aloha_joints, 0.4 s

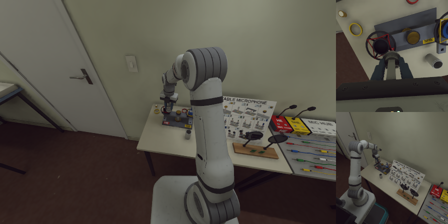R joints -16 31 98 0 51 36, 591 148 174, 0 0 -100, -35 -94 0, 31. Torso joints 486. Base. Camera 4 151 739, 69 0 -72, 1 -100 0
[-0.271, 0.541, 1.706, 0.000, 0.895, 0.626, 0.29, 0.486, 0.000, 0.000, 0.000]

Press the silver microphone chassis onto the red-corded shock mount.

[-0.285, 0.619, 1.572, 0.001, 0.944, 0.478, 0.20, 0.486, 0.000, 0.000, 0.000]
